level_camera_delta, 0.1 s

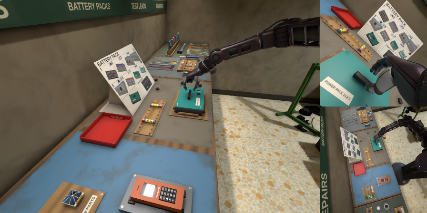R 157 371 751, -3 100 2, -97 -4 24, 30, tips 12 18 104, 20 60 105, 6 61 105, -8 34 55, -18 33 50. Base. Camera 1266, -1 54 84, 100 1 0

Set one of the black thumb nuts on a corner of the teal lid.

R500484501500500500499t500499500i499500500m500500500r500500499l500500500 B500500500
